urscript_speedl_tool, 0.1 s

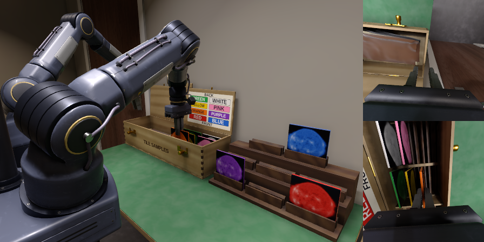R -19 284 897, 0 100 0, -73 0 -68, 6. L -247 225 1173, 15 98 14, -69 0 73, 28. Base. Camera 412, -1 25 97, 100 3 0

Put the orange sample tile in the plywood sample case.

speedl(in_tool([-0.002, 0.002, 0.024, 0.00, 0.00, 0.00]), a=5) # right
rq_move(246) # right
speedl(in_tool([0.000, 0.000, 0.000, 0.00, 0.00, 0.00]), a=5) # left
rq_move(190) # left
set_base([0.000, 0.000, 0.00])
